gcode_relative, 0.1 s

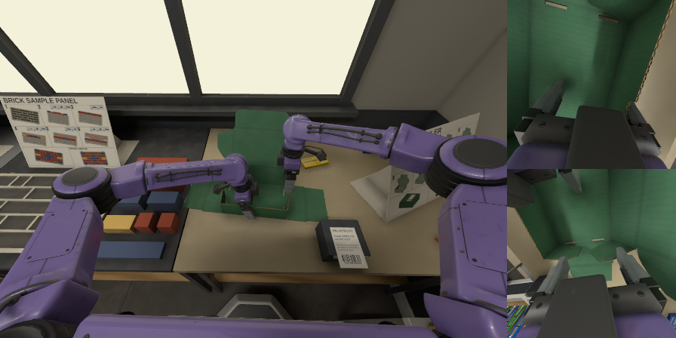R 525 -109 899, -11 0 -99, 99 -6 -11, 91. L 466 17 818, -3 -26 -97, -100 6 1, 94. Base. Head 2 50. Camera 122 3 1426, 65 2 -76, 3 -100 0

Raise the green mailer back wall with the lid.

T1 G91 G1 X-4.4 Y0.9 Z-2.8 A-0.1 B-0.6 C0.0 S90.7
T2 G91 G1 X0.0 Y0.0 Z0.0 A0.0 B0.0 C0.0 S93.6
